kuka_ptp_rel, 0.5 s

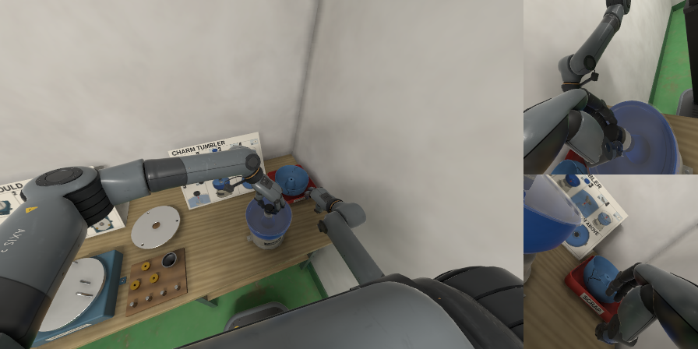R joints -25 20 -5 115 13 -35 -4, 467 -335 118, 30 -8 -95, 94 17 29, 46, tips 17 15 123, 26 78 124, 6 78 124, -13 40 67. L joints 76 26 -82 90 111 -56 -60, 437 -124 217, 0 1 -100, 59 81 0, 26, tips 17 -27 123, 26 -69 125, 6 -69 125, -13 -42 56. Torso joints 818. Base. Head -14 49. Camera 124 -18 771, 64 -16 -75, -25 -97 0

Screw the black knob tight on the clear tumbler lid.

R: PTP_REL {A1 -0.11, A2 -0.06, A3 -0.01, A4 0.26, A5 -0.14, A6 -0.13, A7 0.04}
L: PTP_REL {A1 5.40, A2 -22.33, A3 1.25, A4 -29.73, A5 2.16, A6 -35.91, A7 -51.10}
L: GRIP(11.2)
L: SET_thumb({thumb_x -0.6, thumb_y 1.8, thumb_z 0.8})
L: SET_index({index_x 1.0, index_y 1.2, index_z -0.5})
L: SET_ring({ring_x -0.2, ring_y -1.4, ring_z -0.8})
SET_base({forward 0.0, left 0.0, turn_left 0.04})
